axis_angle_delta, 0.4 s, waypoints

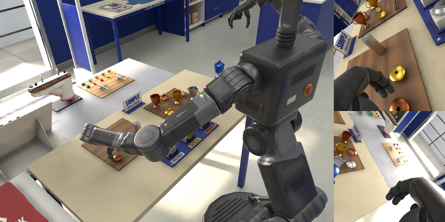R 519 -396 377, 1 0 -100, 71 71 0, 69, tips 15 5 124, 23 89 126, 7 88 126, -10 40 66, -21 39 60. L 398 524 43, 0 0 -100, -50 87 0, 49, tips 15 -16 124, 23 -80 125, 6 -79 125, -10 -40 66, -22 -39 59. Base. Camera -517 865 926, 67 -47 -58, -60 -80 -6

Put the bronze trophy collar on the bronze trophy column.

right position: 0.0 0.0 0.0; rotation: 0.98 0.19 0.05 0.1; gripper: 6.9; thumb: 0.0 0.0 0.0; index: 0.0 0.0 0.0; middle: 0.0 0.0 0.0; ring: 0.0 0.0 0.0; little: 0.0 0.0 0.0
left position: 0.0 -0.1 -2.1; rotation: 0.90 0.26 0.33 0.1; gripper: 4.1; thumb: 0.0 -0.4 0.0; index: 0.0 0.5 0.0; middle: 0.0 0.4 0.0; ring: 0.0 0.0 -0.1; little: 0.0 0.0 0.0
base: 0.0 0.0 0.0
